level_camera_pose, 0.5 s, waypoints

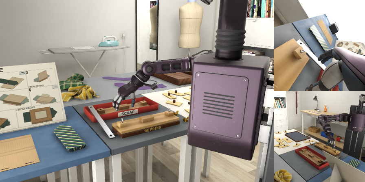R -55 389 1056, -15 96 25, -87 -1 -49, 67, tips 13 -1 104, 20 79 106, 5 80 105, -9 34 56, -18 33 50. Base. Camera 485, 0 29 96, 100 0 0
R486597514485596525413499451067t500500500i500500500m500500500r500500500l500500500 B500500500

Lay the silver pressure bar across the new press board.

R461603514491598516413500451067r500500499l501500499
